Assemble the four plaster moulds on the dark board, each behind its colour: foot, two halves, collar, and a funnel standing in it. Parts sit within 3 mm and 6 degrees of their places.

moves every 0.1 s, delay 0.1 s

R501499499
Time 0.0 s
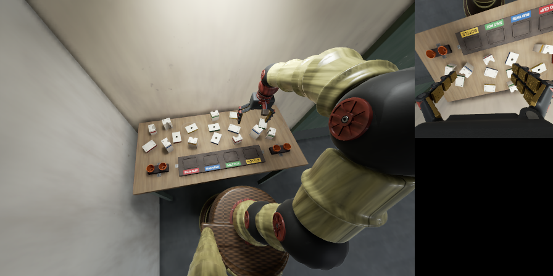C560 R563654363500600500400500505132e553532273

B500503500
B501510500
B502513500
R497498499 B502509500
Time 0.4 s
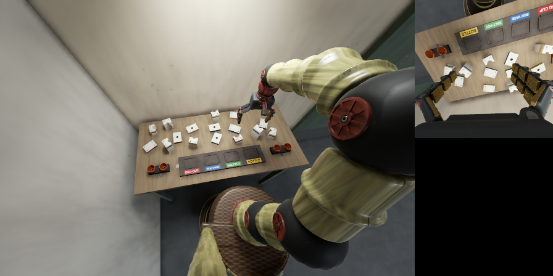C560 R563654363500600500400500505132e553533273

hold
hold
hold
hold
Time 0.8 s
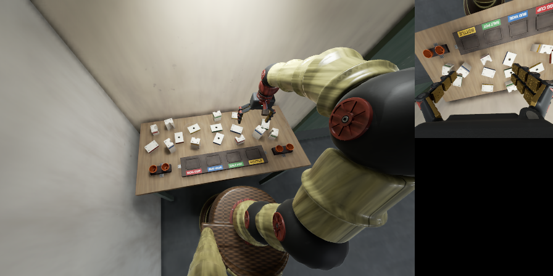C561 R564654363500600500400500505132e553532272

hold
hold
hold
hold
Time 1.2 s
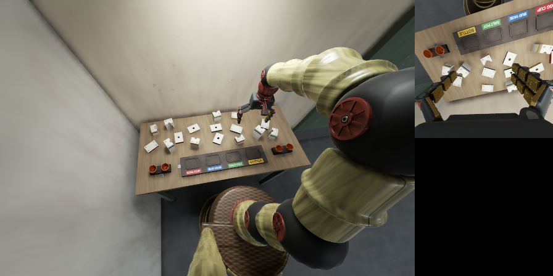C561 R563654363500600500400500505132e554532273

hold
R502492500
R504487501
R510487506500502500500
R517492512500503500460
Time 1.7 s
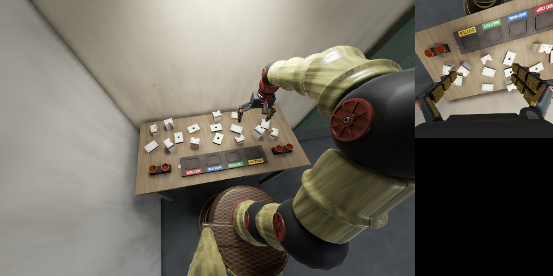C561 R564651364500600500400500505132e553532272

R526502521500504500460
R533514526500505500460
R536523529500506500500
R536527529501506500460
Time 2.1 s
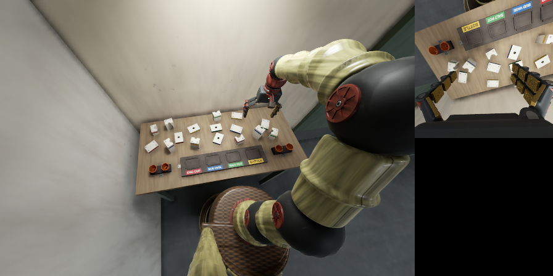C560 R576654374500600499401500512128e559536285

R536530528501505499460
R535531527501505499460
R534532527501505499463
R533533528501505499500
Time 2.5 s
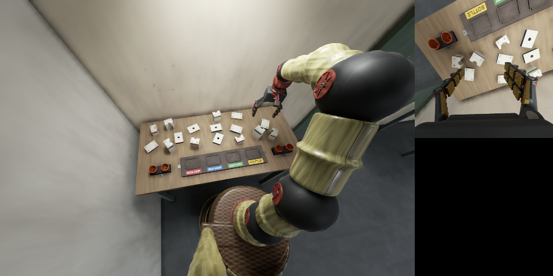C561 R588665384499600499402500519099e564543297

R532535527501505499500
R531537525502505499500
R529539524502505499500
R528540522501505499500
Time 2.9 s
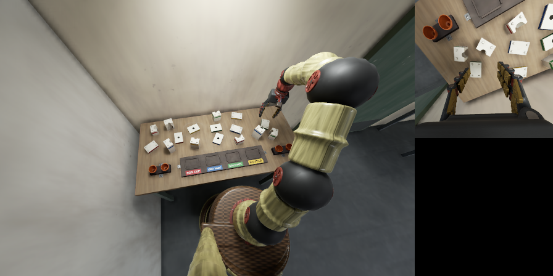C561 R602680395500600499403500526072e573554312

R524543520501504499500
R521545517501503499500
R514543512501502500500
R509537508502502500500
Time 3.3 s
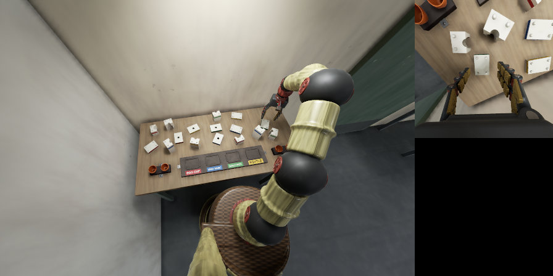C561 R613699404500600499405500532072e581569324

R504526503502501499500
R500515500
R498505499
hold
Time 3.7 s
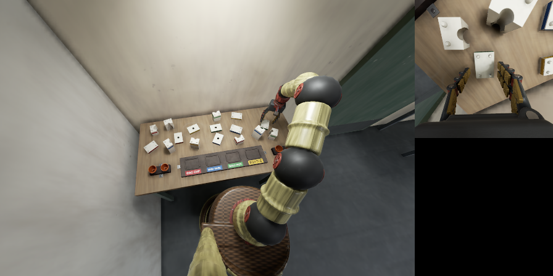C561 R615712406500600500406500533072e584577329

hold
hold
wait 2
R499497499
hold
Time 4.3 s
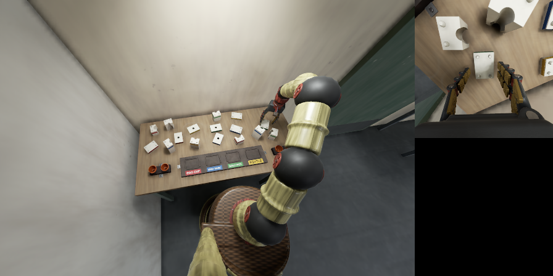C561 R615712406500600500406500533072e584577329

R499497499
hold
hold
R499503499
R498508499
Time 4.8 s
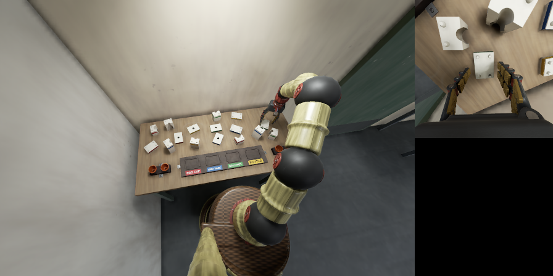C561 R615712406500600500406500533072e584577329

R498515498
R498517499499500500478
R499515498
R499509499
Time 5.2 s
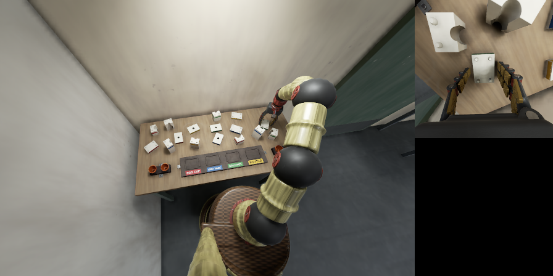C561 R615718406500600499406500533072e584580331

hold
hold
R499498499
hold
